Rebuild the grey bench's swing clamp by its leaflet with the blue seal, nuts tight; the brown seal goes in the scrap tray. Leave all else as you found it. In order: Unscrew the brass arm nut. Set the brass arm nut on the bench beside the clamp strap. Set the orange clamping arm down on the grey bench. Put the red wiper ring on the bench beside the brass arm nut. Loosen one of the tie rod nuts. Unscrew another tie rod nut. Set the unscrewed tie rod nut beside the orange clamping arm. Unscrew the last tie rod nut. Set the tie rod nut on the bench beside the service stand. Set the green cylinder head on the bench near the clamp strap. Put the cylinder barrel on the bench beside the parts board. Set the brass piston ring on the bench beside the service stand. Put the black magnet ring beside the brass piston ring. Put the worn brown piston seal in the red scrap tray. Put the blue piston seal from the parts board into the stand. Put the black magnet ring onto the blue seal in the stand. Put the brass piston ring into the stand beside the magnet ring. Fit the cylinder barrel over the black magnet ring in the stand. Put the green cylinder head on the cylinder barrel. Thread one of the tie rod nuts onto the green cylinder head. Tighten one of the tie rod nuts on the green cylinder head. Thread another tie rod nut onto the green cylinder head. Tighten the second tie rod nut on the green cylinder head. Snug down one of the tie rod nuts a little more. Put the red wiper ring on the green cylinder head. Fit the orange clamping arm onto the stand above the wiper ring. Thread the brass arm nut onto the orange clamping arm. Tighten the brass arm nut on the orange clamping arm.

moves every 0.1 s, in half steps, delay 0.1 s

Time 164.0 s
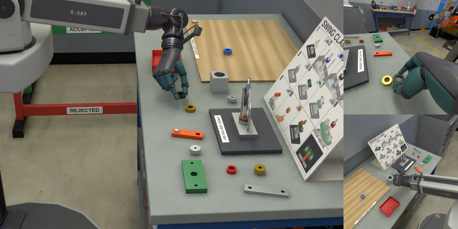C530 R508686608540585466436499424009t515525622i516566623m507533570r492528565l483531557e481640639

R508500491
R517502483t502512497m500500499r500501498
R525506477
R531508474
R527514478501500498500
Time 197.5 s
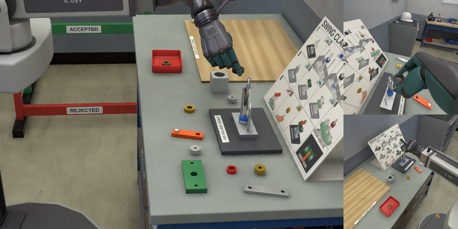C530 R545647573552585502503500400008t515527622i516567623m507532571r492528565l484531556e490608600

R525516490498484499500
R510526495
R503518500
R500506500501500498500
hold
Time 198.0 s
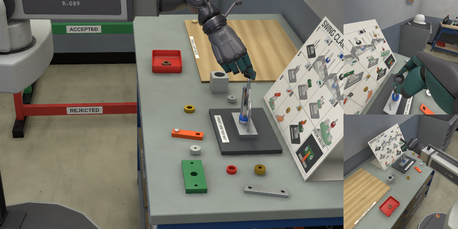C530 R551650571552585509517500401008t515527622i516567623m507532571r492528565l484531556e492611595

hold
R503508503
R503518505
R503532503499500502500
R503540500
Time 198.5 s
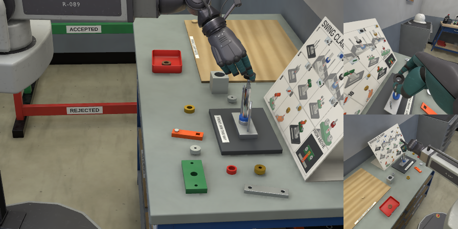C530 R551653572552585509517500401008t515527622i516567623m507532571r492528565l484531556e492614596

R501532498
R500522500
R501516498
R501512498
R501508498
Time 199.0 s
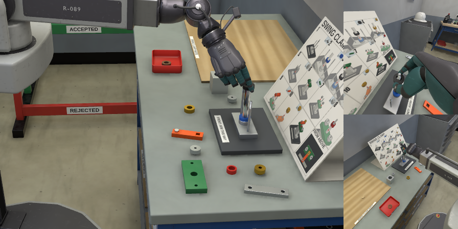C530 R551660572552585508517500401008t515527622i516567623m507532571r492528565l484531556e492619596

hold
hold
hold
R501512498
R501528498
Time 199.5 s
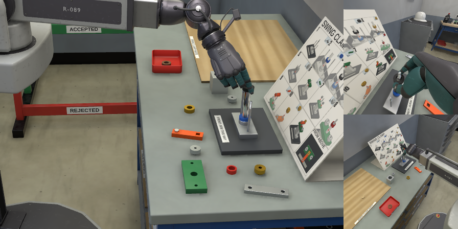C530 R551661572552585508517500401008t515527622i516567623m507532571r492528565l484531556e493619596

R501540498501500498500
R500548497
R500552497500500497500
R500550500
R500546500t503513497i501489498m500500499r500501498l500500501
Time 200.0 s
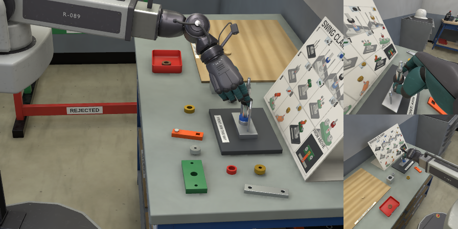C530 R551672572553584509517500401008t515527622i516567623m507532571r492528565l484531556e492629596

R501538498
R501528498
R501516498
R501508498
Rt500512496
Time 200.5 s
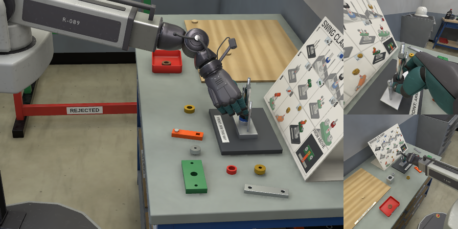C530 R551681572553584509517500401008t517527622i515567623m507532570r492529564l483531556e492636596

R501502498
hold
Rt500509497i501492498
Rt500503500i500497500r500500499
Rt500499500i500501500r500499500l500500499
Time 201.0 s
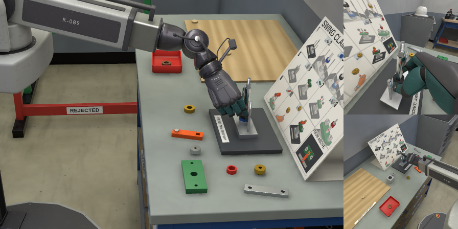C530 R551682572553584509516500401008t516527622i515567623m507532570r492529564l483531556e492637596

Rr499500500l500500499
R501500498t500499500i500501500r500501500l500500501
R501490498t500499500r500501500l500500501
R501480498t500497500i500503500
R501472498t500493500i500506500m500500504r500500503l500500502
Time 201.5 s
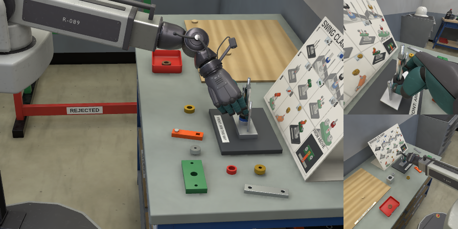C530 R551680572553584509516500401011t516525622i515569623m507532570r492529565l483531556e492636596

R501466498i500507500m500501507r500500506l500500508
R501454498t499496500m500500509r500499507l500499508
R501442498t499499500m499502510r500500506l500501507
R501432498m499502506r500500504l500501503
R503426500m500503506r499501503l500501502
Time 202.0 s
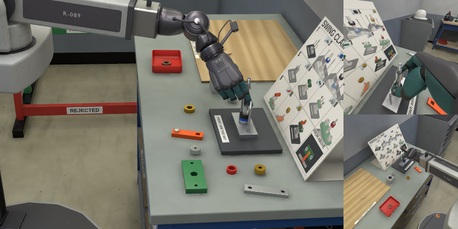C530 R550665572553584509516500401022t515518622i515576623m506534582r492529574l483531565e492623596

R503424500m500502504r499501502l500501502
R500426500r499502503l500501506
R496436502500504500500m500501502r500501502l500501502
R490452505500508500500r500501502l500501502
R475482513498518499500l500500502
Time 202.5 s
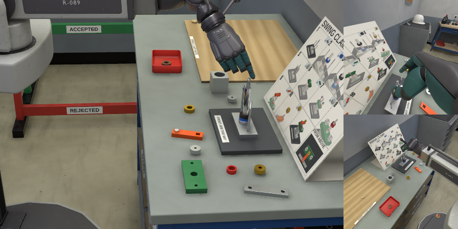C530 R549646573553584507514500401023t515519622i515576623m506536586r491531578l482532568e491608597

R458512524500528500500m500500501l500500502
R443534536500540500500
R432546542500548500500l500500501
R431552549502550501500
R433556556500550503500
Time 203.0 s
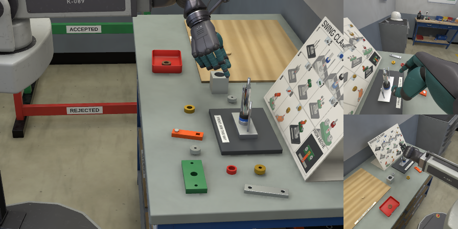C530 R533655582553584487476500403023t515519622i515576623m506536587r491531579l482532570e486615614

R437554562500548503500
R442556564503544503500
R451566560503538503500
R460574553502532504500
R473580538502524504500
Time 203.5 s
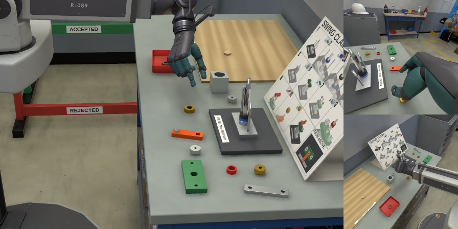C530 R518670597545584469443500418023t515519622i515576623m506536587r491531579l482532570e485625629

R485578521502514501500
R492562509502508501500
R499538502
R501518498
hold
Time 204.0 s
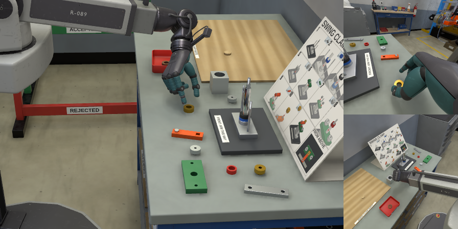C530 R515685601541584465435500424023t515519622i515576623m506536587r491531579l482532570e487639634

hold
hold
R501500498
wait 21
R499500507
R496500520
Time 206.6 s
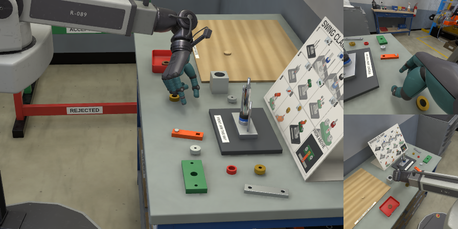C530 R514685602540585465435500424023t515519622i515576623m506536587r491531579l482532570e487639635

R486500538
R476500553
R466500555
R461500548
R467500532502500501500
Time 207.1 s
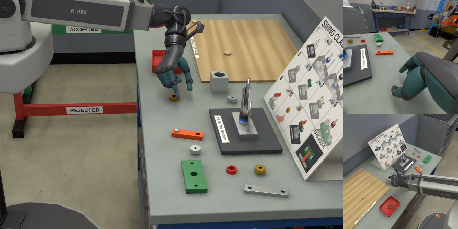C530 R509685613541584465435500424023t515519622i515576623m506536587r491531579l482532570e482639643

R480500517
R490500505
hold
R501500498
hold
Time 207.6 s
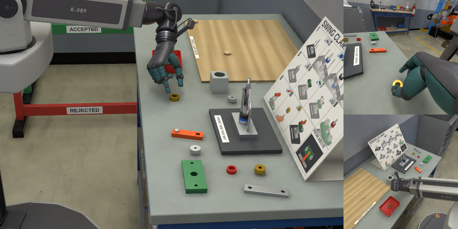C530 R503685618540585465435500424023t515519622i515576623m506536587r491531579l482532570e477639647

hold
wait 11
R501510498
R501520498
R503528497
R503532497
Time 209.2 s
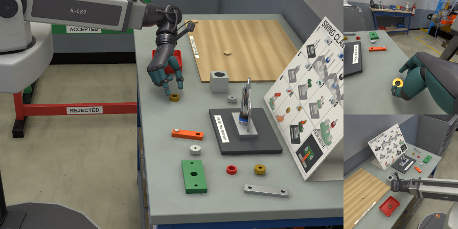C530 R503688618540585465435500424023t515519622i515576623m506536587r491531579l482532570e477641647

R501528498
R500518497
R500510497
hold
hold
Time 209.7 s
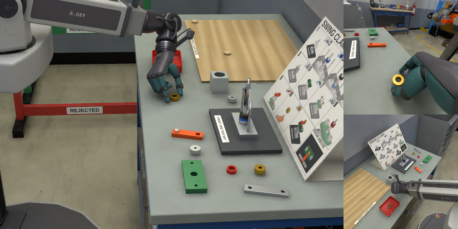C530 R503693618540585465435500424023t516519622i515576623m506536587r491531579l482532570e477646647

Rt498501500
hold
hold
hold
Rt497501500
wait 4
Rt496501499
hold
Rt497502500i500492500
Rt499505500i500487499
Rt499508500
Rt499511500
Rt499505500i501500500
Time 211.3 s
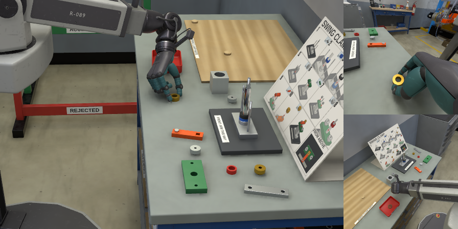C530 R503693618540585466435500424013t516523622i515565623m506536587r491531579l482532570e477646647

Rt499503499i501495499m500500499r500500498
Rt499506497i501489498m500498496r500499496l501499497
Rt499509497i501486497l502499496
Ri501489498m500498496r500499496
Rt500512497i502489497m500498496r500499496l502500496
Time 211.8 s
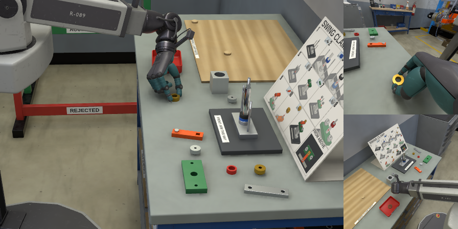C530 R503694618540585466435500424011t516523622i516563622m507534583r491530575l483531566e477646647

Rm500498496r500499496l501499496
R501492498m500499496r500499496l501499496
R501480498t499508499i501493499m500499496r500499496l500499496
R503466497t500505499i500496499m500499496r500499496
R505450494500498500500m500500497r500499496l500501499
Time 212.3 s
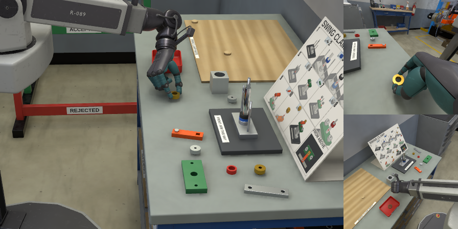C530 R503689618540585466435500424010t515523622i516564623m507532577r492529570l483530560e477642647

R520434486500492500500r500500497l500501501
R536424473500484500500i501494499r500501498
R552432461500476500500t501507499i501493499
R564444453498472499500t501509498i501492498m500500498r500500497l501500500
R571450448498468499500t501510498i501491498m500500497r500500496l501500499
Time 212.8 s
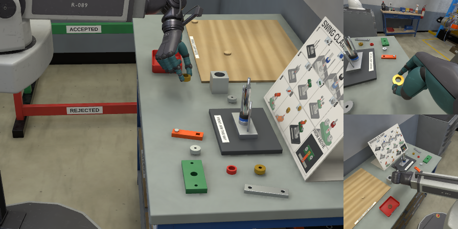C530 R512673612544585472447500415011t515522622i516563622m507533575r492529569l483531560e479630642

R572452443498466499500t501512497i501490498m500500497l501500498
R569452438500466497500t502513497i502489498m500500497r500500496
R566452435500466497500m500500497l500500499
R563454433498466499500r500500497
R560454430498466499500t501512497
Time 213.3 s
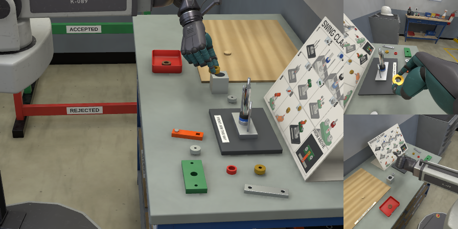C530 R533658595551586489479500402010t516523622i516563622m507533571r492529565l483531557e487617623

R557452425500466497500
R551452422500466497500
R548456425500468497500
R544462430500472497500
R534482448498478499500
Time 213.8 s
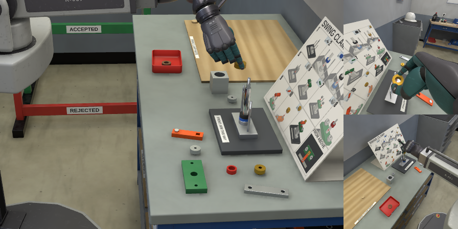C530 R546647578552585504506501400010t516523622i516563622m507533570r492529564l483531557e490608605

R524504463498484499500
R514520478500492497500
R506524490500496497500
R501516498
Rt501509498i500494499
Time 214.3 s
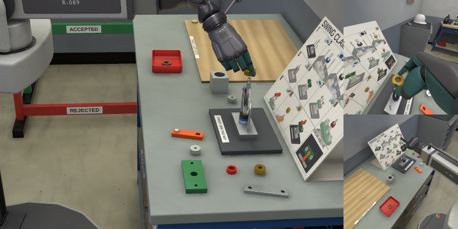C530 R551649571552585510517500401010t516523622i516563622m507533570r492529564l483531557e492609595

R501502498t501505499i500497499m500500501l501500501
Rt501506499m500500503r499501501l501500503
Rt501505499m500500504r499501502l501500504
R501508498m500500504
R503518497
